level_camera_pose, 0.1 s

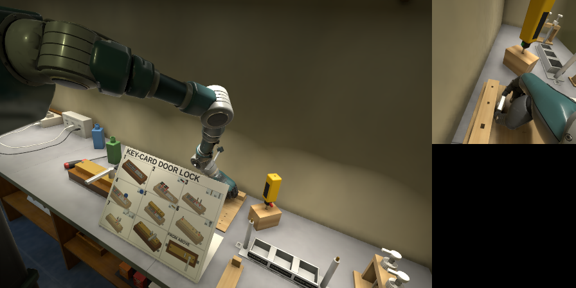R 132 601 768, 28 91 32, 78 -1 -63, 22, tips 15 21 124, 15 73 125, 6 43 74, -10 40 66, -22 39 60. Base. Camera 637, 5 42 90, 99 -11 0
R533650442528591532578499437022t500500500i500500500m500500500r500500500l500500500 B500500500

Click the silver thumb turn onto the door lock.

R533650442528591532578499437016t500503500i500497500
